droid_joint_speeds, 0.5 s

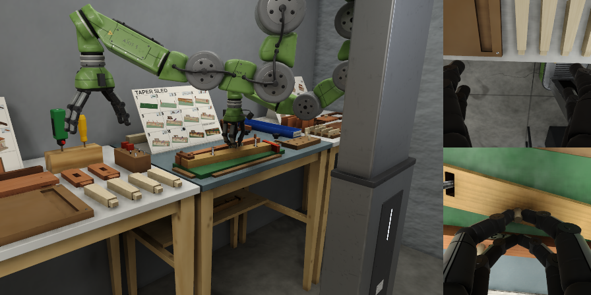R joints -17 -1 38 73 124 142 43, 489 -69 69, 0 0 -100, -16 99 0, 6, tips 19 -9 146, 18 12 146, -18 5 145, -18 -5 145. L joints 45 3 84 31 72 -161 117, 411 528 243, 0 0 -100, 0 -100 0, 126, tips 18 74 147, 18 -74 147, -18 -74 147, -18 74 147. Torso joints 804. Base. Camera -467 908 436, 70 -66 -27, -69 -73 1

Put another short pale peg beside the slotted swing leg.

[0.00, 0.01, -0.03, 0.00, 0.03, -0.04, 0.03, 1.00, 0.000, -0.027, 0.012, 0.000, 0.041, 0.020, 0.000, 0.036, 0.019, 0.000, -0.036, 0.019, 0.00, 0.00, -0.01, 0.00, 0.00, 0.00, 0.00, 0.00, 0.000, 0.000, 0.000, 0.000, 0.000, 0.000, 0.000, 0.000, 0.000, 0.000, 0.000, 0.000, 0.000, 0.000, 0.000, 0.000]
